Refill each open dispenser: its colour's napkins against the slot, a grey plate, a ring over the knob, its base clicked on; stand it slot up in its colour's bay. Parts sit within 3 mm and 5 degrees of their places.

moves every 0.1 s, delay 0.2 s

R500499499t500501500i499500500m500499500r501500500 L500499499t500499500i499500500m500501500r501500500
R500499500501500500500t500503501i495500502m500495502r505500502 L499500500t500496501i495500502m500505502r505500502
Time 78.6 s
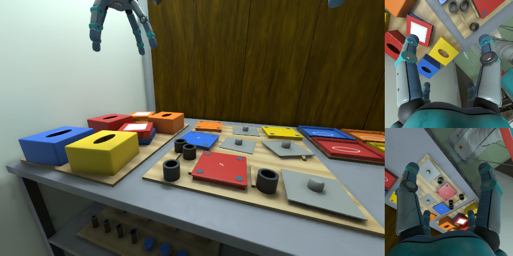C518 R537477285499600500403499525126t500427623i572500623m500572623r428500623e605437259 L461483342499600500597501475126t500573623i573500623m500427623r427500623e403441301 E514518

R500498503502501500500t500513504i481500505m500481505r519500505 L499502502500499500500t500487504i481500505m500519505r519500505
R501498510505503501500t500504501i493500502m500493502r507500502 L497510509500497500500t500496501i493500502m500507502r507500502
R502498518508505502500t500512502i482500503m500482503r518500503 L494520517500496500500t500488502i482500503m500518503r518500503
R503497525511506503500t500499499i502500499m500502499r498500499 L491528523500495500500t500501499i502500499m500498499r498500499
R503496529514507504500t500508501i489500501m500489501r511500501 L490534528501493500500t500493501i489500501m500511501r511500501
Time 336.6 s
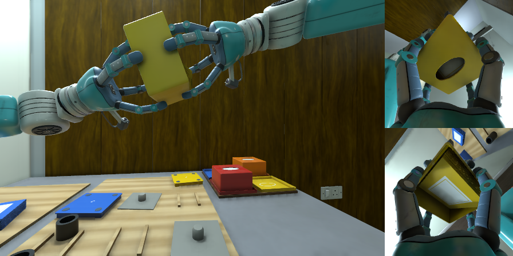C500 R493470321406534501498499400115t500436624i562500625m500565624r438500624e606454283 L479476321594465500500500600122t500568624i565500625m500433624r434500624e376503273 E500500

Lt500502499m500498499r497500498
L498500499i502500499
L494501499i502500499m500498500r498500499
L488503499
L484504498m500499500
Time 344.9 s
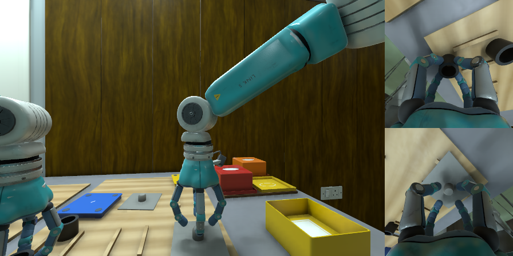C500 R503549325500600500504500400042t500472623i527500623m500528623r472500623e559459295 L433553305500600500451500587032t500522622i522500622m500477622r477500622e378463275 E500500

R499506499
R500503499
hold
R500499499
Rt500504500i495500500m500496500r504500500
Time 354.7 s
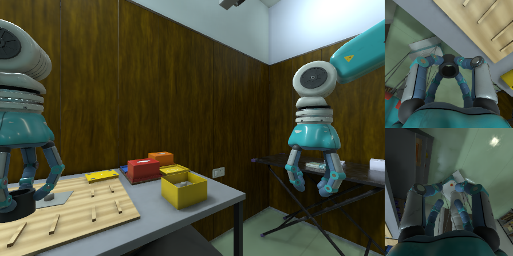C500 R562530326497600499513499401036t500475623i525500623m500525623r475500623e608447279 L434528305500600500451500587032t500522622i522500622m500477622r477500622e376452268 E500500

Li479502490r521502490 B545485464
Li479502490r521502490 B551484455
Li479502490r521502490 B553483451
Li479502490r521502490 B553482451
Li479502490r521502490 B551480457
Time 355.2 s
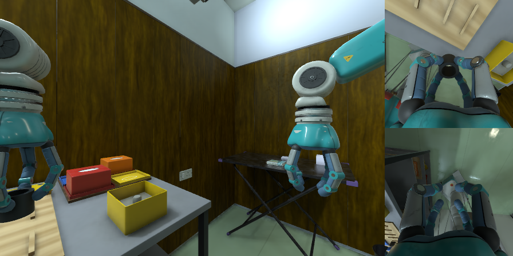C500 R562531326497600499513499401036t500475623i524500623m500525623r475500623e607446278 L434527305500600500451500587032t500522622i522500622m500477622r477500622e374452261 E500500

L501499500i479502490r521502490 B545479465
Li479502490r521502490 B537478476
Li479502490m499523488r521502490 B526476489
Li479502490m499523488r521502490 B515475504
R499497497 L499497496i479502490r521502490
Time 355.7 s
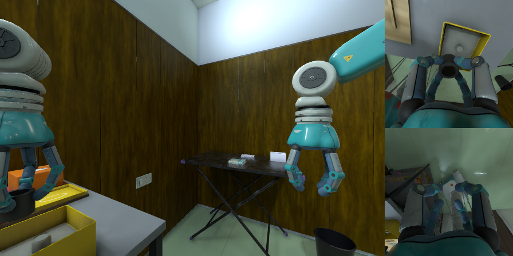C500 R561531326497600498513499401036t500475623i524500623m500525623r475500623e608446277 L434528305500600500451500587032t500522622i522500622m500477622r477500622e375452264 E500500

R499497498500499500500 Li479502490r521502490
Li479502490r521502490
Li479502490r521502490
Li479502490r521502490
R500499499 Li479502490r521502490
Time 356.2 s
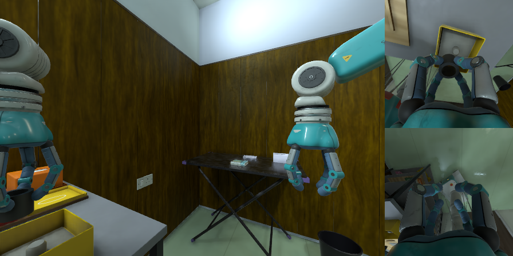C500 R561531326497600498514499401036t500475623i525500623m500525623r475500623e608447278 L434527305500600500451500587032t500522622i522500622m500477622r477500622e375452267 E500500

Li479502490r521502490
Li479502490r521502490
Li479502490r521502490
Li479502490m499523488r521502490
Li479502490m499523488r521502490 B500500500
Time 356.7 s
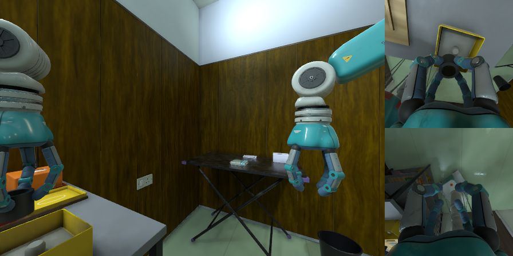C500 R561531326497600498514499401036t500475623i525500623m500525623r475500623e608447278 L434527305500600500451500587032t500522622i522500622m500477622r477500622e375452267 E500500

L500499500500499500500i479502490m499523488r521502490
L501501501500496500500i479502490m499523488r521502490
R501498498 L502502501500492500500i479502490m499523488r521502490
R501498497 L503503502500488500500i479502490m499523488r521502490
L503505505500485500500i479502490m499523488r521502490
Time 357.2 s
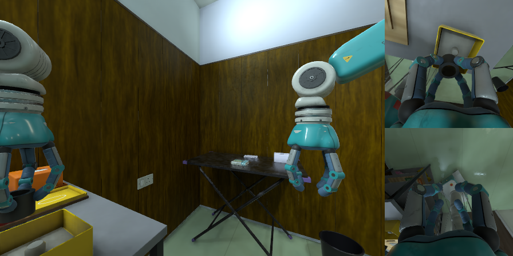C500 R562531326497600498514499401036t500475623i525500623m500525623r475500623e608447278 L434528306500600500446500584032t500522622i522500622m500477622r477500622e376453268 E500500

L503506505500484500500i479502490m499523488r521502490
R500498499 L503506503500483500500i479502490m499523488r521502490
L503506502500483500500i479502490m499523488r521502490
R499498500 L502506503500484500500i479502490m499523488r521502490
L501507504500487500500i479502490m499523488r521502490
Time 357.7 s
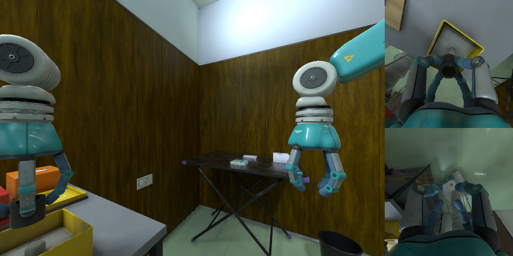C500 R562531326497600498514499401036t500475623i525500623m500525623r475500623e609447278 L435532308500600500425500566032t500522622i522500622m500477622r477500622e378453271 E500500

L501509502501491500500i479502490m499523488r521502490
L501509500501494500500i479502490m499523488r521502490
L501507500i479502490m499523488r521502490
L500505500i479502490m499523488r521502490
Li479502490m499523488r521502490
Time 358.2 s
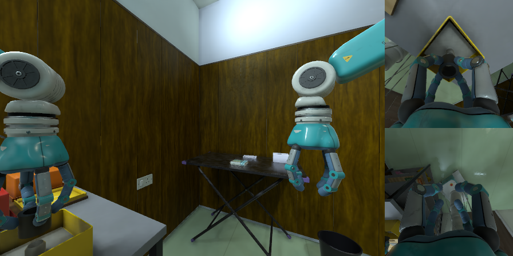C500 R562531326497600498514499401036t500475623i525500623m500525623r475500623e608447278 L436537310500600500414500551032t500522622i522500622m500477622r477500622e379455273 E500500

Li479502490m499523488r521502490
Li479502489m499523488r521503490
Li479503489m499523488r521503490
Li479503490m499523488r521503490
Li480503490m499523488r521503490
